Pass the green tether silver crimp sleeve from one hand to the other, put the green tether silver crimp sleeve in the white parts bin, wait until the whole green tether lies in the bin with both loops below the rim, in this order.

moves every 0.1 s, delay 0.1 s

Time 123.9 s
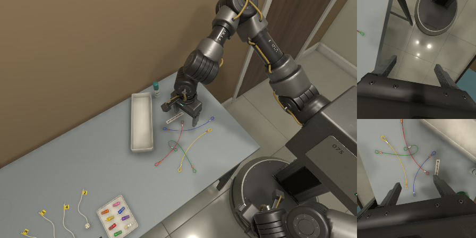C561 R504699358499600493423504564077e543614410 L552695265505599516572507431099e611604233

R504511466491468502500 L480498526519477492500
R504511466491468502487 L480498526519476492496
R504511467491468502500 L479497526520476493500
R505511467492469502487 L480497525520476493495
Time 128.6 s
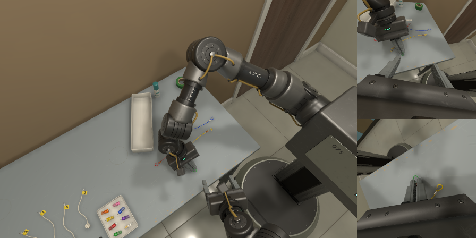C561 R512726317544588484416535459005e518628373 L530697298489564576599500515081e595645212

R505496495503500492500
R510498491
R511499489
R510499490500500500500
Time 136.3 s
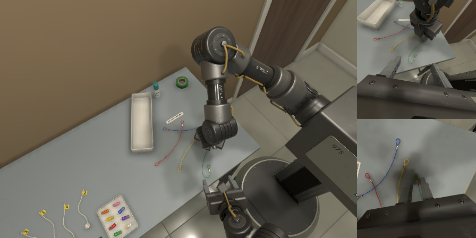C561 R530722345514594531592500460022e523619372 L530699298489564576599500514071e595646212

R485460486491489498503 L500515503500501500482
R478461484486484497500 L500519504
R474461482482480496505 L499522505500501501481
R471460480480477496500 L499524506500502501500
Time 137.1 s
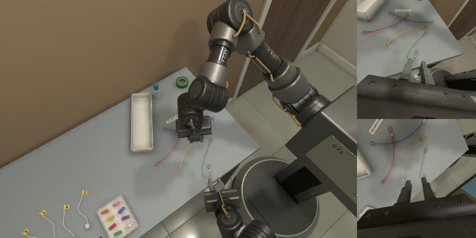C561 R512691332515599496598486511031e534609388 L529714302491564576599500511022e591655215

R475464481481478497500 L498513512
R483480483485483497500 L499509511
R491498485490488498500 L500507509
R498512489495494499500e489513501 L500505506
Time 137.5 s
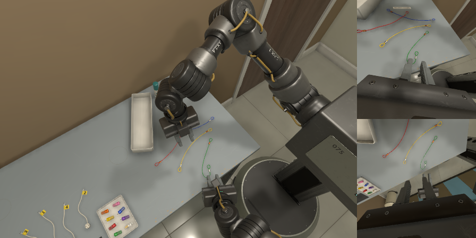C561 R503679325522595478591488539031e535607387 L529719307491564576599500511022e589659219

R501514493 L499504503
R503510497499500500500
R502504499
L501499500
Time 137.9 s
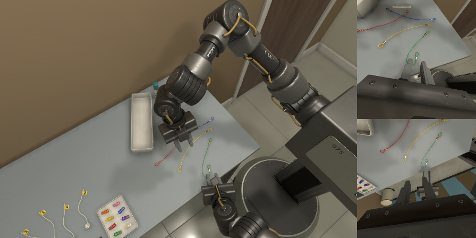C561 R503684322523594476590489543031e532611388 L528721308491564576599500511022e589660220

hold
hold
L500503505
L499506510
L499510515500499500500
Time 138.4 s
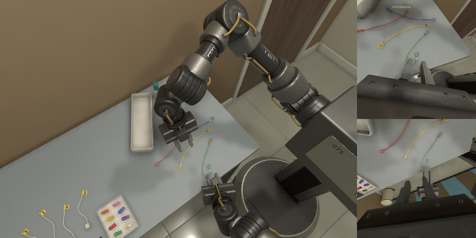C561 R503684322523594476590489543031e532611388 L528721308491564576599500511022e589660220

L499512515
L499512513500498500500
L499510510
L499508507
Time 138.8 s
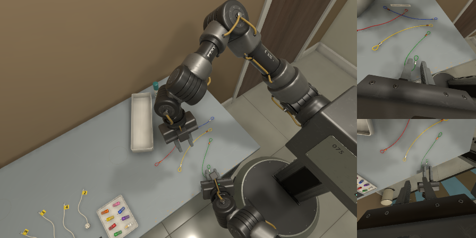C561 R503684323523594476590489543031e532611388 L528725314491564576599500513022e587663224

L500507506
L500504504
hold
hold
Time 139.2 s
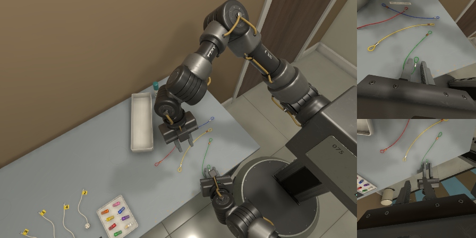C561 R503684322523594476590489543031e532611388 L528728316490564576599500513022e586665226

L500500501500500500478
hold
hold
hold
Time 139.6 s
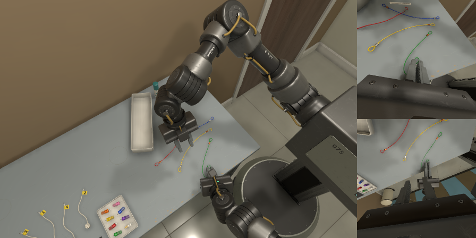C561 R503684322523594476590489543031e532611388 L528728317490564576599500513006e586665227

hold
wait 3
L500494499
L500487499
L500473500
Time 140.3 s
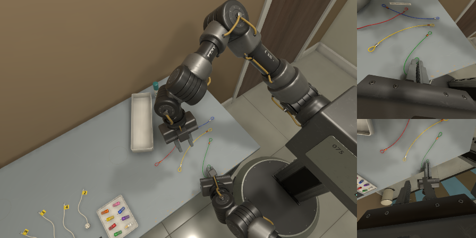C561 R503684322523594476590489543031e532611388 L528726316490564576599500513005e586665226

L499463500
L493455500503497500500
L484455499506493499500
L473459498510487498500
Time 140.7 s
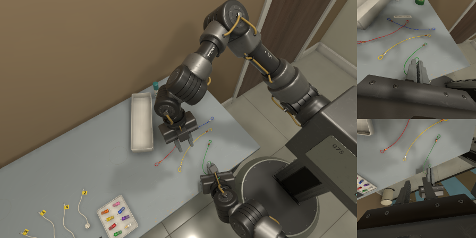C561 R503684323523594476590489543031e532611388 L526712316488563577599499516005e587657226

L464465497512483498500
L464472497512483498500
L468477498511485498500
L478484499508489499500
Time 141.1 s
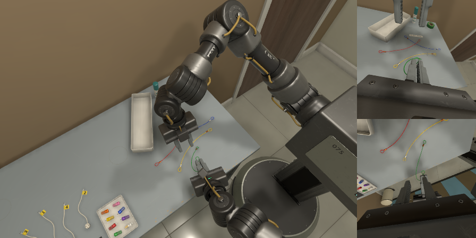C561 R503684322523594476590489543031e532611388 L513700316474552581594493535005e587658225

L486490499505493499500
L493494499503496500500
hold
L500500500
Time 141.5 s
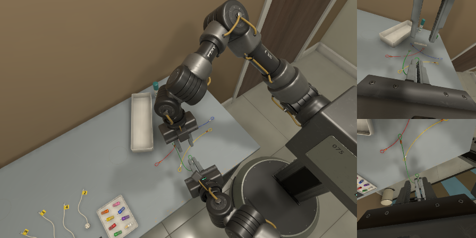C561 R503684322523594476590489543031e532611388 L508696315467547582590489542005e587660225

hold
hold
hold
hold
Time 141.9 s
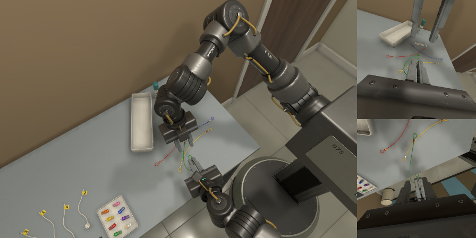C561 R503684322523594476590489543031e532611388 L508696315467547582590489542005e587660225

hold
hold
hold
hold
